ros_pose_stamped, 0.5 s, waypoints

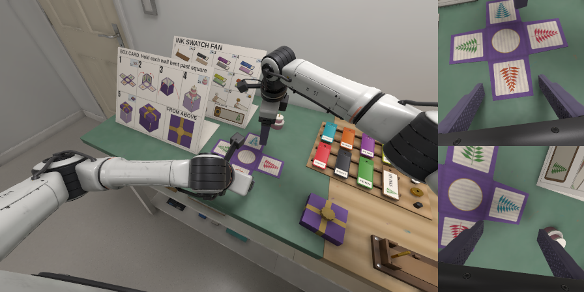R 638 -77 75, 23 -9 -97, 96 -15 24, 99. L 454 15 26, 55 -18 -82, -30 -95 0, 100. Base. Camera 149 13 491, 67 11 -73, 17 -99 0
right_pose: {position: {x: 0.6383, y: -0.0766, z: 0.0755}, orientation: {x: 0.756, y: 0.643, z: 0.058, w: 0.108}}
right_gripper: {position: 0.0991}
left_pose: {position: {x: 0.4539, y: 0.0149, z: 0.0255}, orientation: {x: 0.943, y: -0.145, z: 0.297, w: 0.048}}
left_gripper: {position: 0.1000}
base: {forward: 0.0000, left: 0.0000, turn_left: 0.000}

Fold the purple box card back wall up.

right_pose: {position: {x: 0.6381, y: -0.0769, z: 0.0754}, orientation: {x: 0.756, y: 0.643, z: 0.058, w: 0.108}}
left_pose: {position: {x: 0.4543, y: 0.0147, z: 0.0148}, orientation: {x: 0.942, y: -0.145, z: 0.299, w: 0.047}}
left_gripper: {position: 0.0740}
